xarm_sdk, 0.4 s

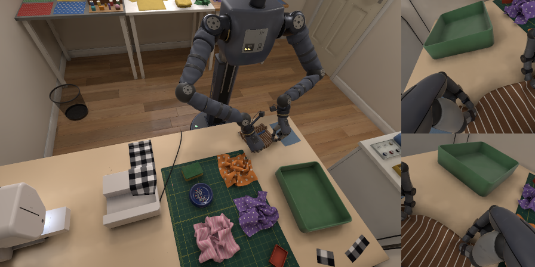R 513 -45 769, -11 29 -95, 96 27 -2, 0, tips 16 39 123, 17 53 124, 7 45 63, -10 43 56, -22 42 51. L 480 82 768, 6 -30 -95, -97 -24 2, 0, tips 16 -41 123, 16 -54 124, 7 -45 63, -10 -43 56, -22 -41 51. Base. Camera 954 -574 1677, -54 23 -81, 28 96 8
right.set_servo_cartesian([513.2, -44.6, 768.5, -178.6, -18.0, 105.4])
right.set_gripper_position(0)
right.move_thumb(16.2, 38.9, 123.3)
right.move_index(16.8, 53.5, 123.9)
right.move_middle(6.6, 45.0, 62.5)
right.move_ring(-9.8, 42.7, 55.8)
right.move_little(-21.9, 41.8, 51.0)
left.set_servo_cartesian([480.0, 82.5, 768.4, 179.1, -18.0, -76.0])
left.set_gripper_position(0)
left.move_thumb(15.9, -40.5, 122.6)
left.move_index(16.5, -54.5, 123.7)
left.move_middle(6.9, -44.7, 63.0)
left.move_ring(-10.1, -43.4, 55.6)
left.move_little(-21.7, -41.4, 50.6)
base.move(0.0, 0.0, 0.0)

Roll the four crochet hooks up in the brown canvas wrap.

right.set_servo_cartesian([510.8, -45.2, 779.6, -176.9, -18.0, 104.8])
right.move_thumb(15.2, 43.9, 122.3)
right.move_index(16.8, 50.5, 122.9)
right.move_middle(6.5, 44.3, 63.1)
right.move_ring(-9.9, 42.9, 55.4)
right.move_little(-21.4, 41.5, 51.3)
left.set_servo_cartesian([478.0, 82.2, 779.7, 177.1, -17.8, -75.3])
left.move_thumb(15.9, -42.5, 121.6)
left.move_index(16.9, -51.4, 122.9)
left.move_middle(6.9, -44.7, 63.5)
left.move_ring(-10.1, -43.4, 56.6)
left.move_little(-21.2, -41.1, 50.9)
